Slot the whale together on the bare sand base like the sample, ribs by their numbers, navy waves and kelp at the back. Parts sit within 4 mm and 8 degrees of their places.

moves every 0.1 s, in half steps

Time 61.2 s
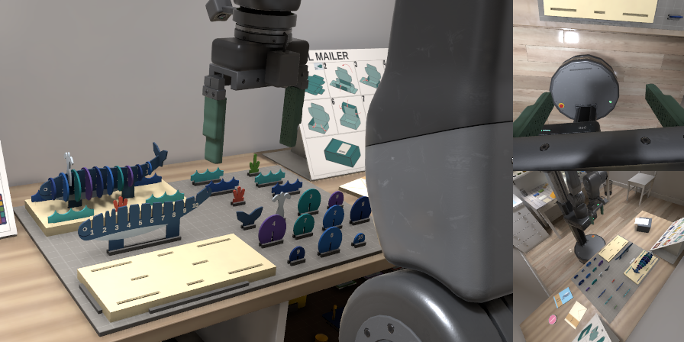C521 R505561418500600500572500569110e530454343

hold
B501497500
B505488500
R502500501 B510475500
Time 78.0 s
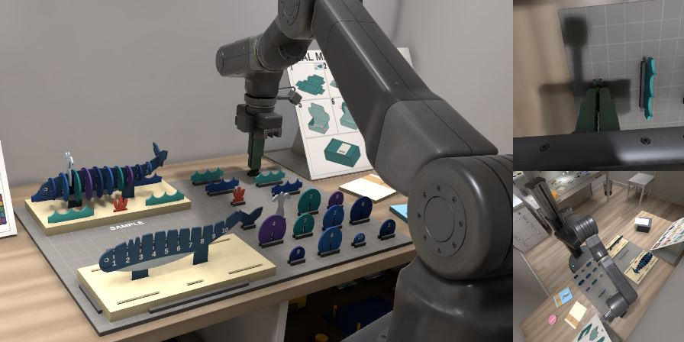C521 R509618562500600500557500418002e526522479

R497452491
R490432470
R485430447
R477442424
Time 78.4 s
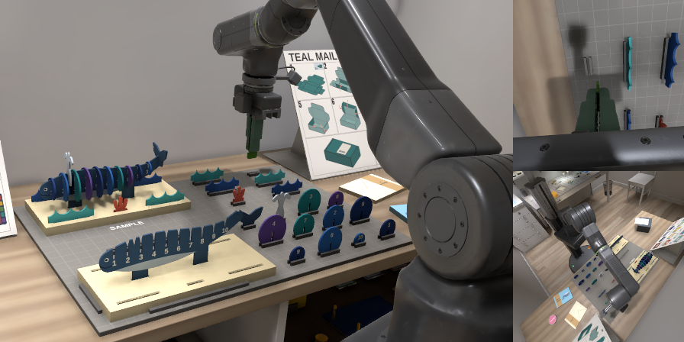C521 R507605555500600500557500418002e526510473

R472462408
R468480400
R467488398
R467498396
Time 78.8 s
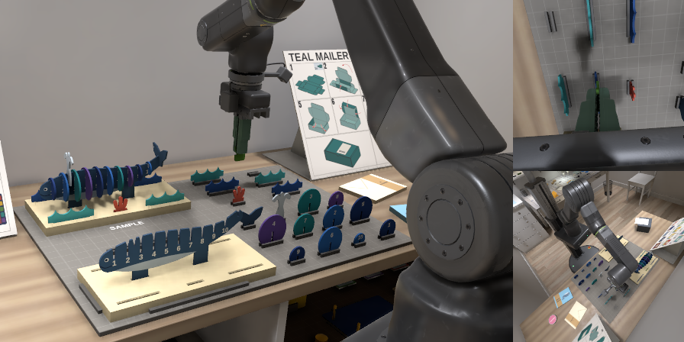C521 R500601534500600500557500418002e523494461

R467502396
R469506396
R469506396
R467508398
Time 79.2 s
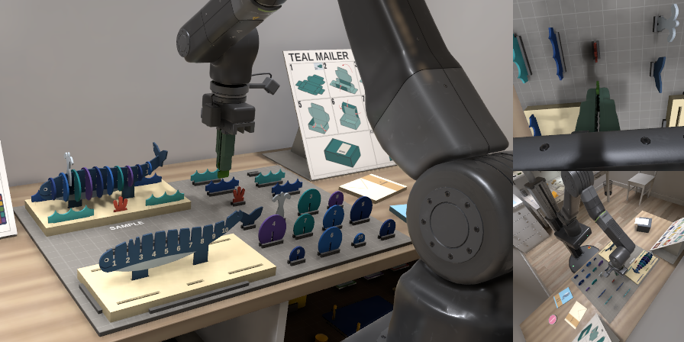C521 R493603512500600500557500418002e520484448

R467508398
R469508398
R469506396
R469506396
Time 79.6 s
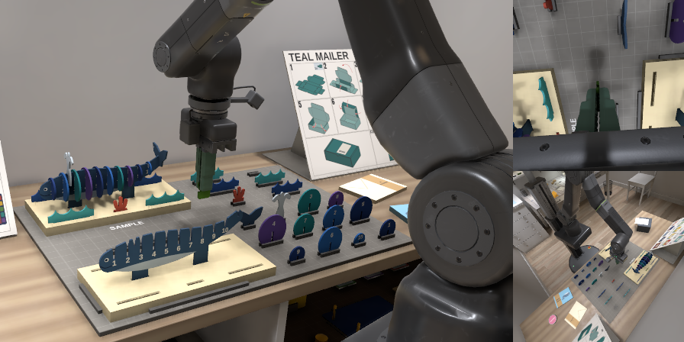C521 R486605490500600500557500418002e516478437

R469508398
R469508398
R468508400
R471512405
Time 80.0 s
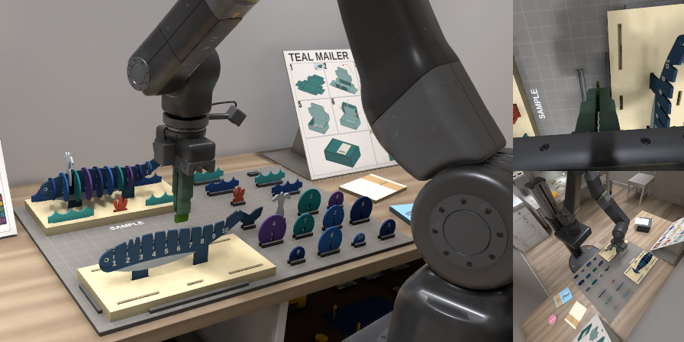C521 R478607469500600500557500418002e512474425

R476518415
R483524440
R491528468
R498520487
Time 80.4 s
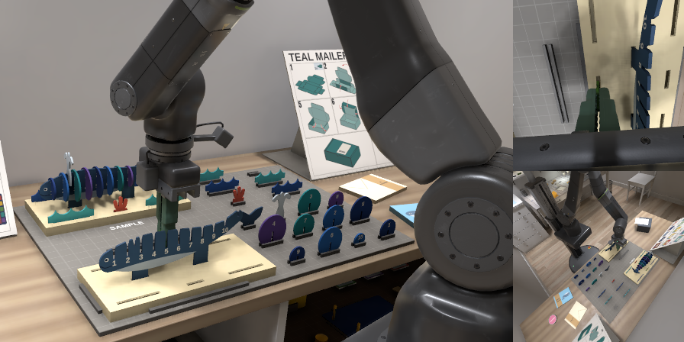C521 R475612458500600500557500418002e507475420

hold
hold
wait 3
R502498501
R503500503
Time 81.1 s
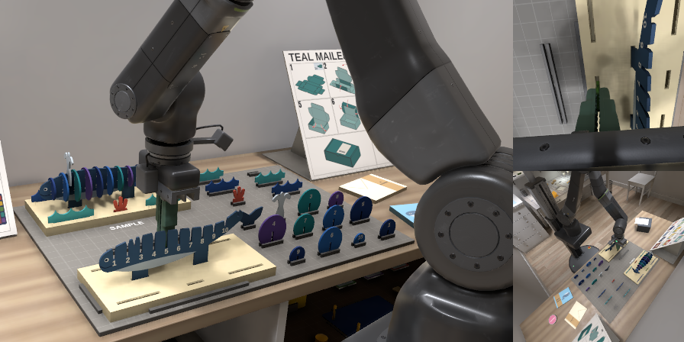C521 R475612458500600500557500418002e507475420

hold
hold
hold
hold
R501502498
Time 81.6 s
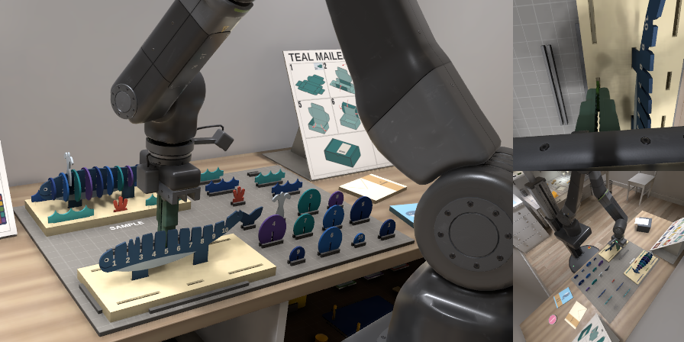C521 R475613459500600500557500418002e507476420

R501506498
R503510499
R503510499
R503510499
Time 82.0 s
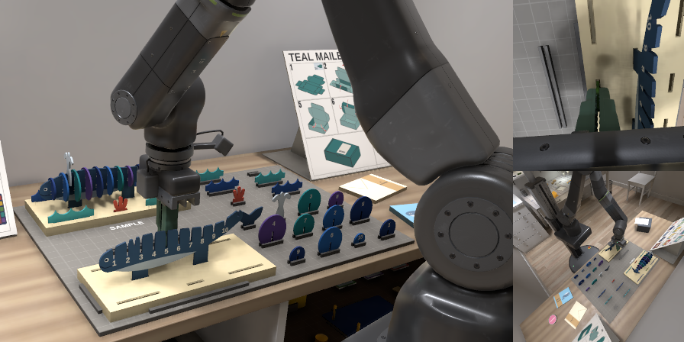C521 R475615458500600500557500418002e505477421

R503510499
R503512499
R503512499
hold
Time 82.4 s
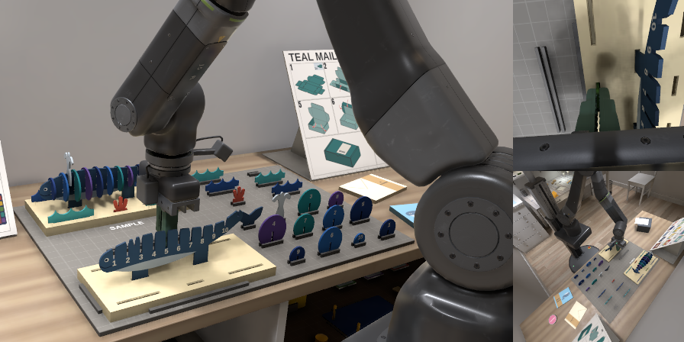C521 R475617458500600500557500418002e504478422

hold
R503502499500500500511
hold
hold
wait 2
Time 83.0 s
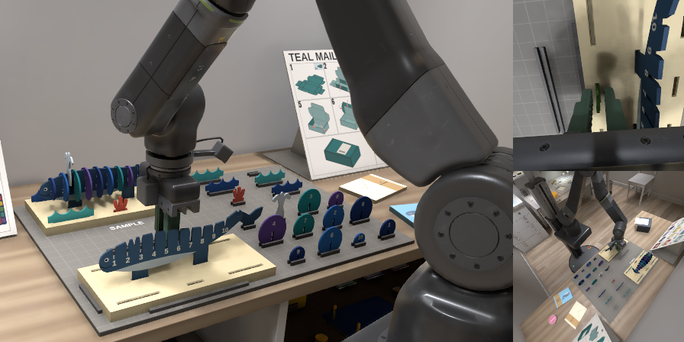C521 R475618458500600500557500418013e504478422

hold
R500496500
R500480500
R502458501
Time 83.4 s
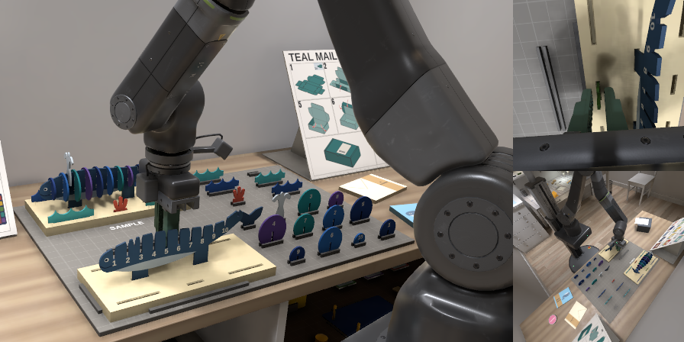C521 R475615458500600500557500418013e505478422

R503434503
R505418510
R510424536
R517444568
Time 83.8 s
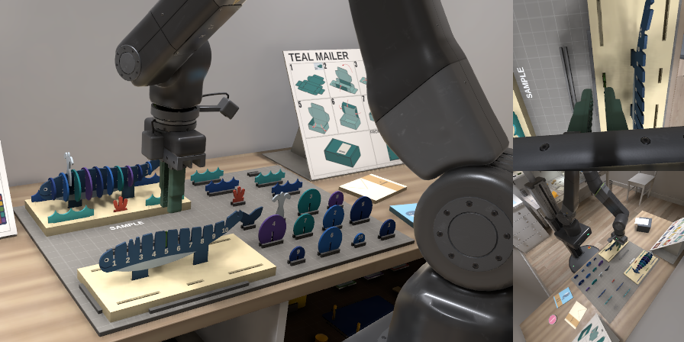C521 R476600464500600500557500418013e514470418

R522472591
R524492597
R526508600
R526514598
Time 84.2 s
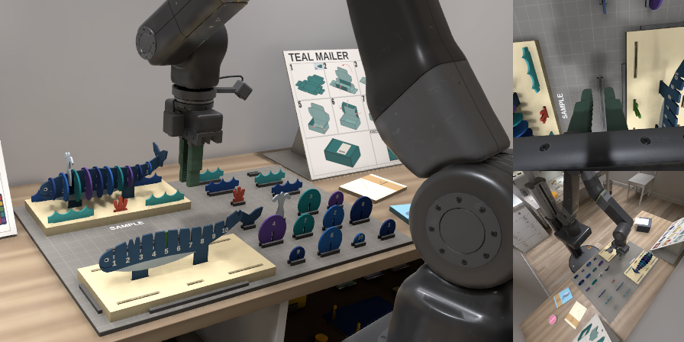C521 R482599485500600499557500418013e517473428

R526516598
R524518597
R524518597
R524518597
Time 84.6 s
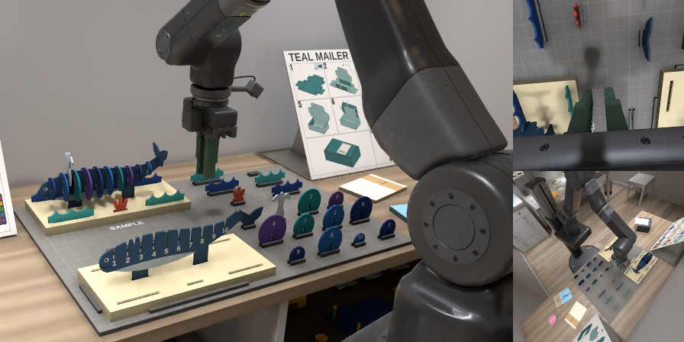C521 R487602506500600499557500418013e517481442

R524518597
R524518597
R522520591
R521524582
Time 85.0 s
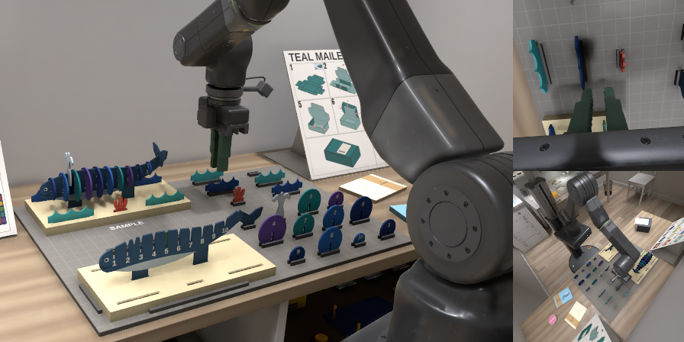C521 R492607527500600499557500418013e518492455

R516530557
R509532532
R503520511
R499506502
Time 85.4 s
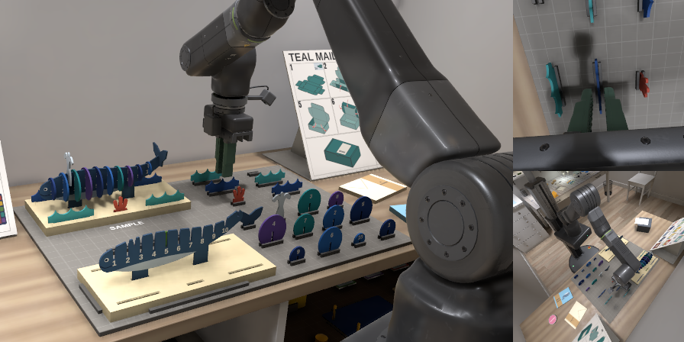C521 R494613533500600500557500418013e518499462

hold
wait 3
R499498496
hold
R499498496
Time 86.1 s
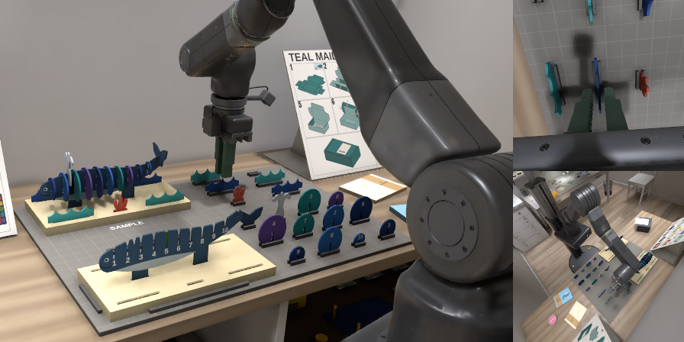C521 R493613533500600500557500418013e518499462

hold
hold
R501510498
R501522498
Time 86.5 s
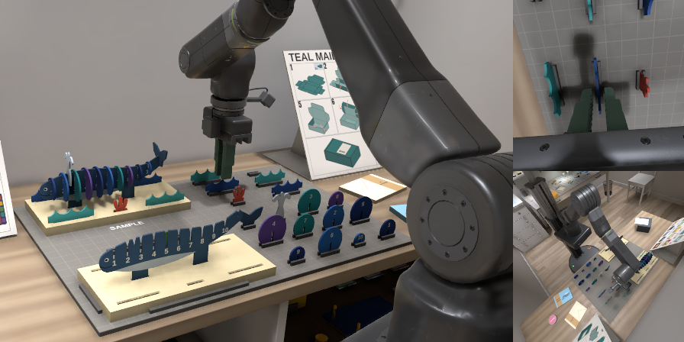C521 R493614533500600500557500418013e517500462

R501528498
R500522500
R501514498
R501506498
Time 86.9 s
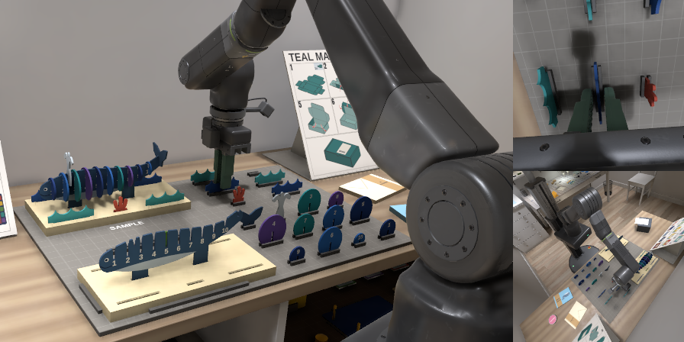C521 R493619533500600500557500418013e516502464

hold
R501498498500500500486
hold
R501500498
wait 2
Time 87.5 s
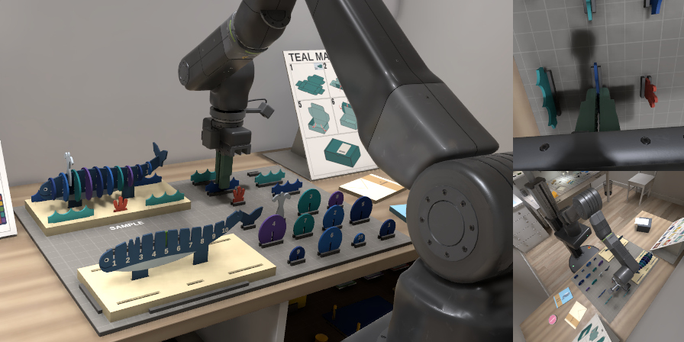C521 R493619533500600500557500418002e516503464

hold
hold
hold
R499474496
R497448489
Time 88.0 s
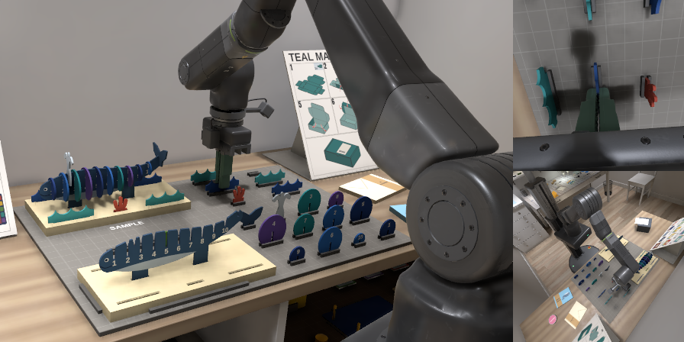C521 R493618533500600500557500418002e517502463

R487430467
R476430440
R467444417
R461466402
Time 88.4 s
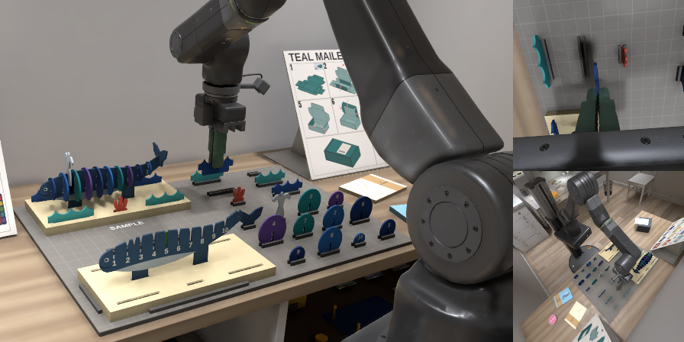C521 R489604522500600500557500418002e517490453

R459484395
R458496393
R458504393
R458508393
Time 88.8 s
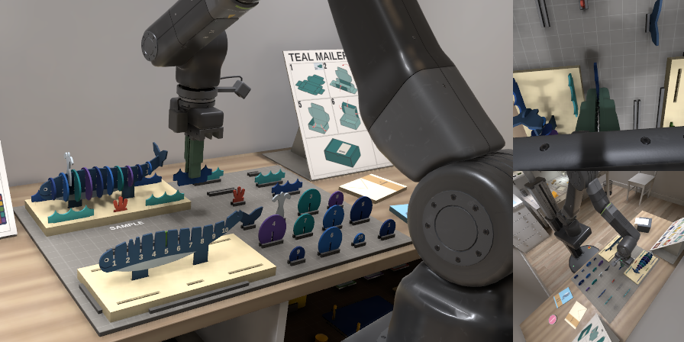C521 R479603499500600500557500418002e513482439

R460508393
R460510393
R459510395
R457510395
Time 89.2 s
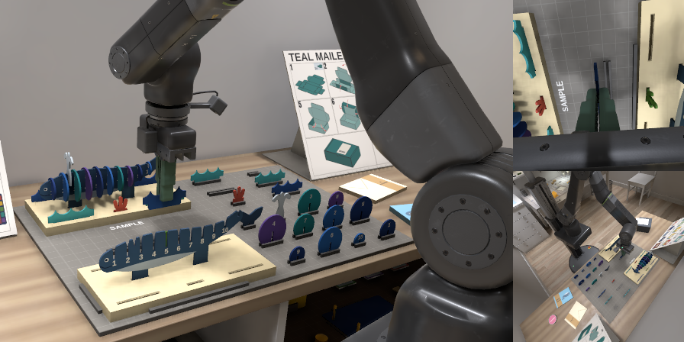C521 R470605477500600500557500418002e508478427

R457510395
R459510395
R462514400
R465518410
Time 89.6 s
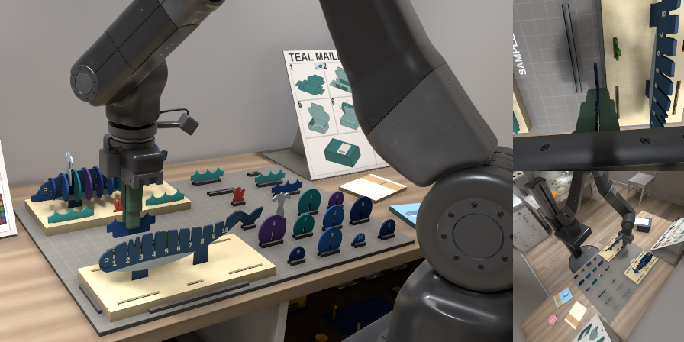C521 R461608455500600500557500418002e503476416

R476526436
R488530465
R498520487
R501506496
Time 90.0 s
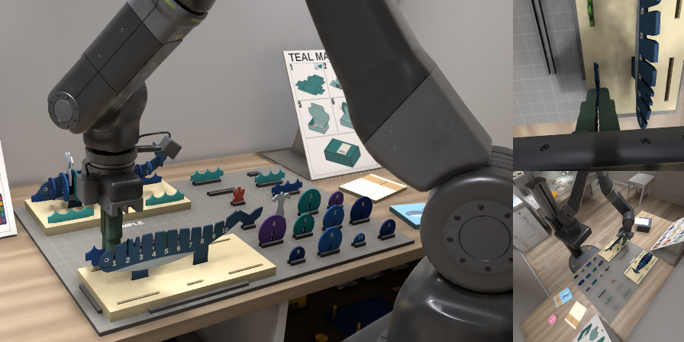C521 R457613446500600500557500418002e498479412

hold
hold
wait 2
R504498501
R503498503
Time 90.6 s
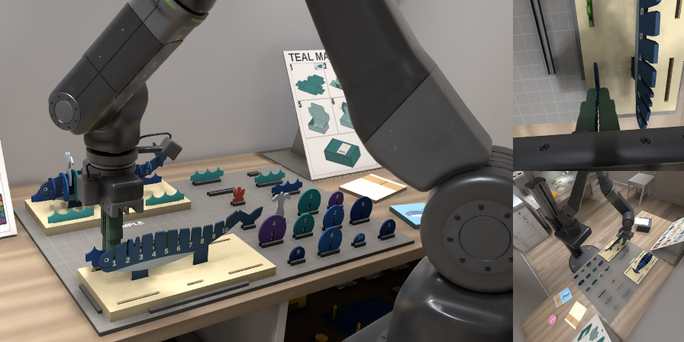C521 R457613446500600500557500418002e498479412

hold
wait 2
R503500499
R503504499
R503506499
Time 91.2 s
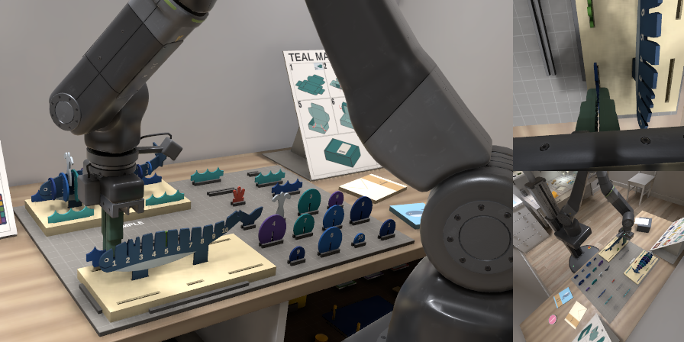C521 R457614446500600500557500418002e498479412

R502508501
R502510501
R503510499
R503510499
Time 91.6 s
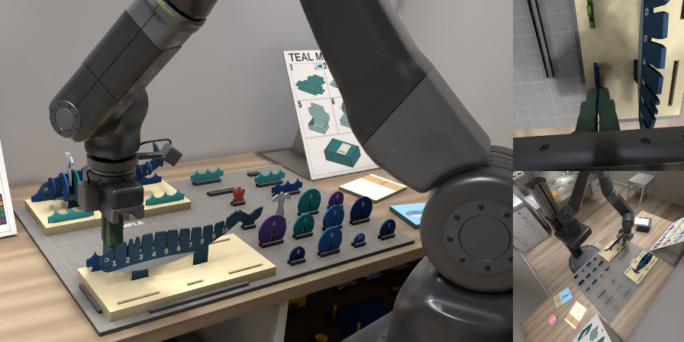C521 R457616446500600500557500418002e497480413

R503510499
R502512501
hold
R503504499
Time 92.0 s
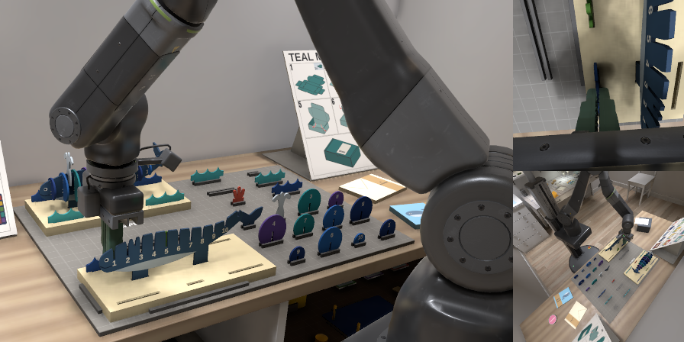C521 R457618446500600500557500418002e495481413

hold
hold
R502498501
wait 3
R503498499500500500512
hold
hold
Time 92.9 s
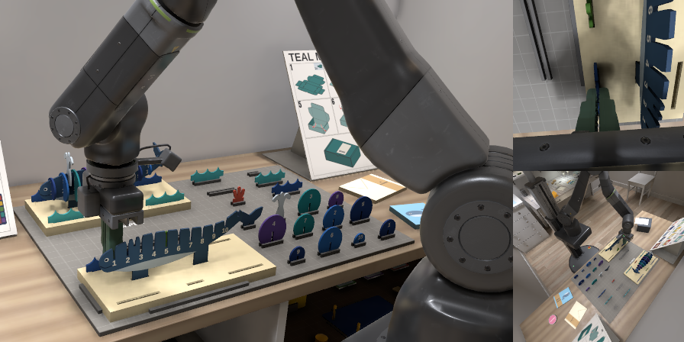C521 R457618446500600499557500418002e495481413

hold
hold
hold
R502498501
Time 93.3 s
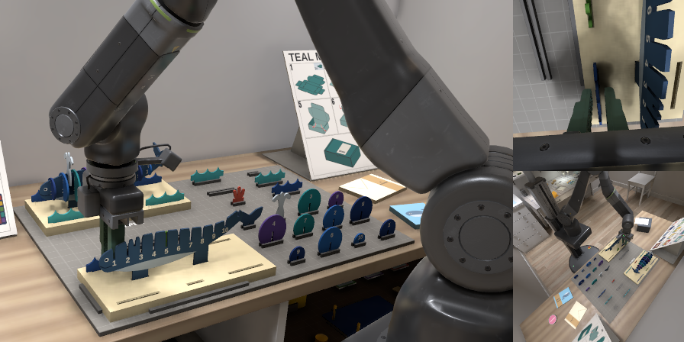C521 R457618446500600499557500418014e495481413

R502480501502500501500
R502458501
R505434510
R509418526
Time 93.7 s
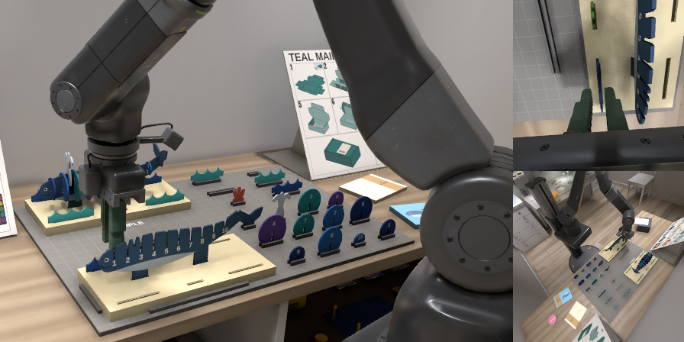C521 R458608447500600500557500418014e500477411

R516420551
R522434572
R525452589
R529466597
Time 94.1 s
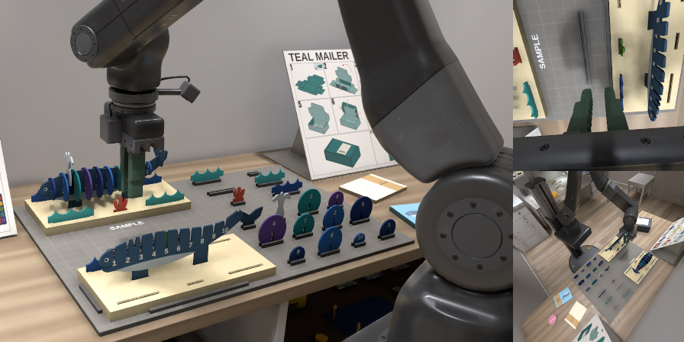C521 R462595463500600500557500418014e510472416

R530476599
R530482599
R530488601
R530492601
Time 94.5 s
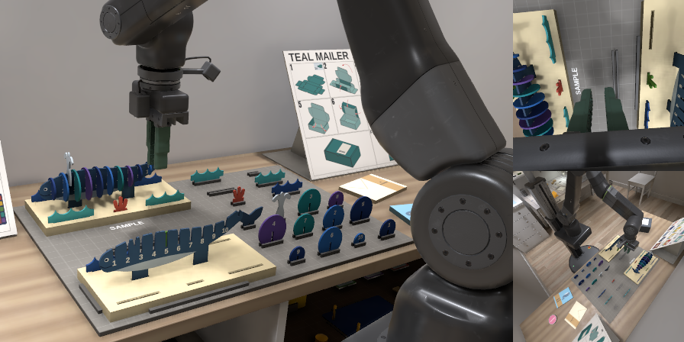C521 R468591485500600500557500418014e512475426

R530492601
R530492601
R530492601
R530494601
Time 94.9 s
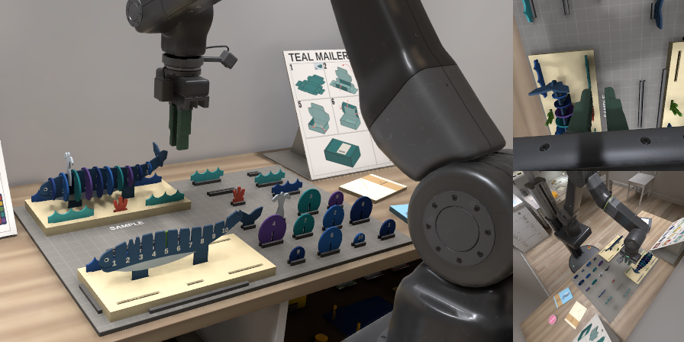C521 R474590507500600500557500418014e514480438

R530496601
R528500601
R528506601
R528516599
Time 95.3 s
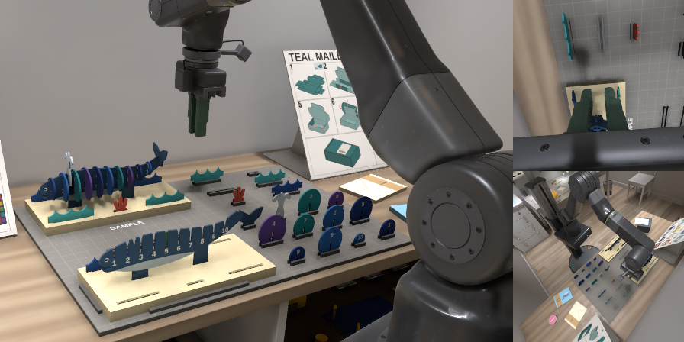C521 R480591529500600500557500418014e515490451

R526532592
R523550582
R516568557
R510578530
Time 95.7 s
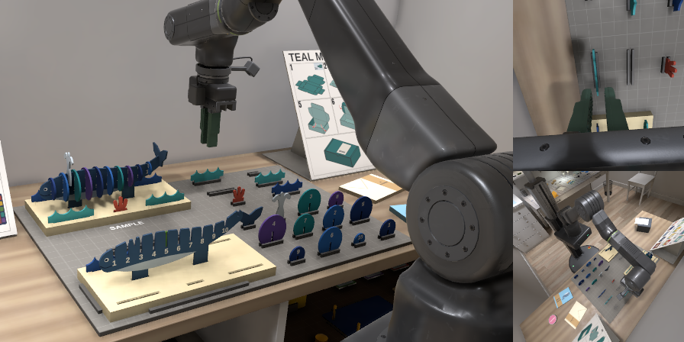C521 R485603545500600500557500418014e515505464

R503568509
R502550501
R501526498
hold
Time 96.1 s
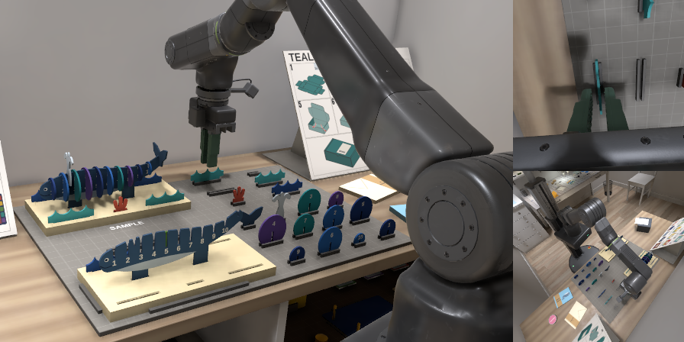C521 R485613546500600500557500418014e513511468

R499500496
R499498496
hold
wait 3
R499498496
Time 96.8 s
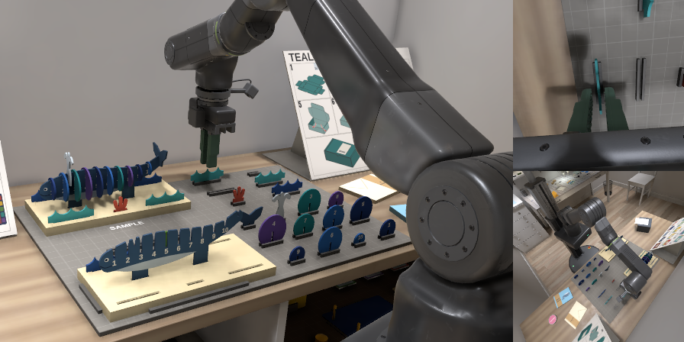C521 R485613545500600500557500418014e513511468

hold
hold
hold
R501510498
R501522498
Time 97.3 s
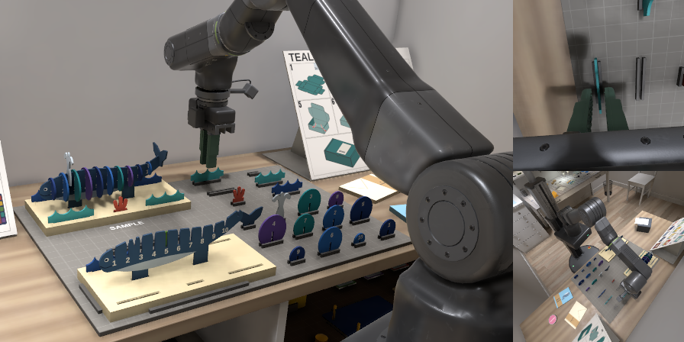C521 R485613545500600500557500418014e513512468

R501526498
R500522500
R501514498
R501506498
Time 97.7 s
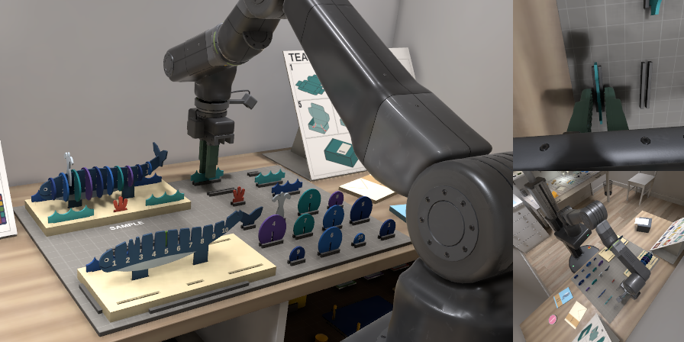C521 R485619545500600500557500418014e513514469

hold
R501498498500500500486
R501500498
hold
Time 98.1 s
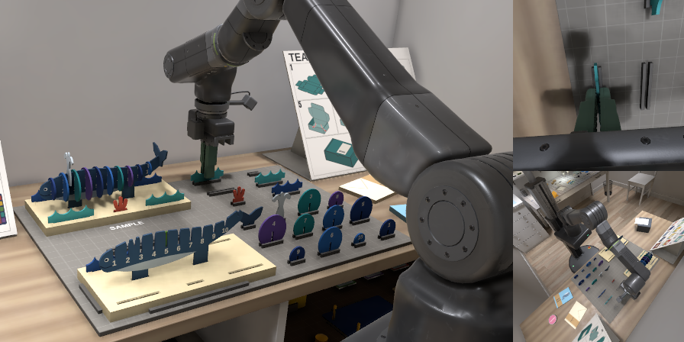C521 R485619545500600500557500418002e512515469

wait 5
R501500498
hold
hold
R501476498
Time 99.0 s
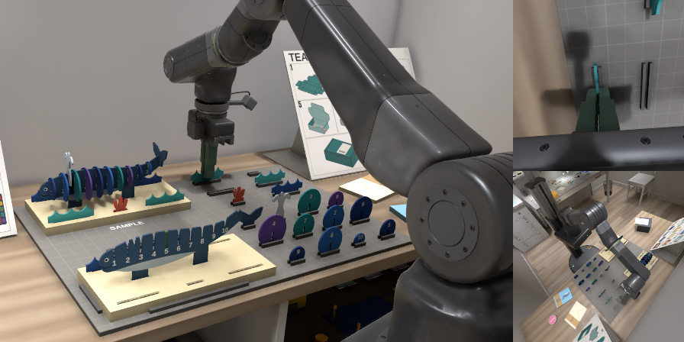C521 R485619545500600500557500418002e512515469

R501448496
R499416496
R499400489
R497402463
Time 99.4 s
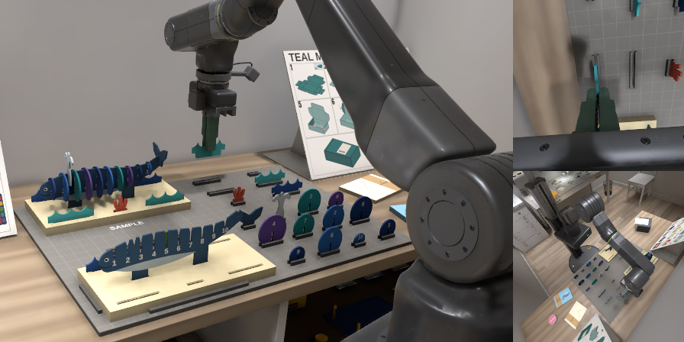C521 R485601544500600500557500418002e515506465

R493416435
R490438409
R488458396
R488476390
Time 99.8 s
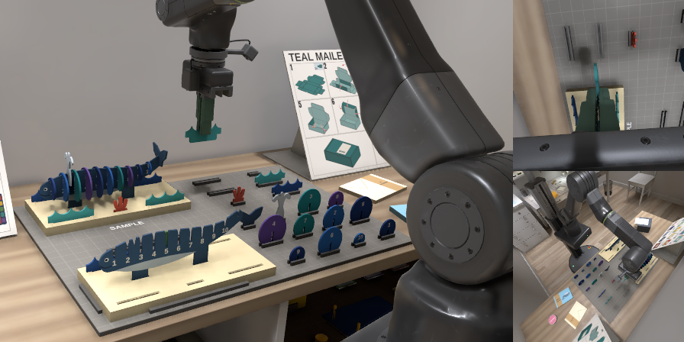C521 R482589525500600501557501418002e517489452

R487486387
R487496385
R489498386
R489500386
